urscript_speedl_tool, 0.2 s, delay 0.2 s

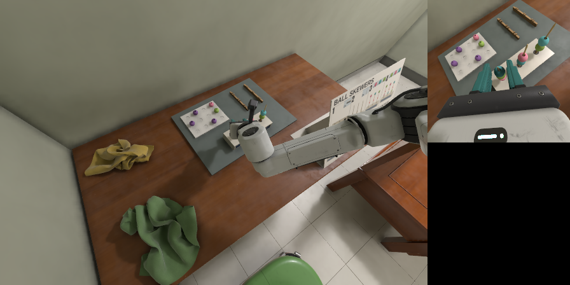R 96 532 394, -6 64 76, 100 0 8, 35. Base. Head -30 60. Camera 668, 0 87 50, 100 0 0

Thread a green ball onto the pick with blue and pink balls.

speedl(in_tool([0.143, -0.062, 0.066, -0.09, 0.05, 0.07]), a=5)
rq_move(161)
set_base([0.000, 0.000, 0.00])
set_head([0.00, 0.00])
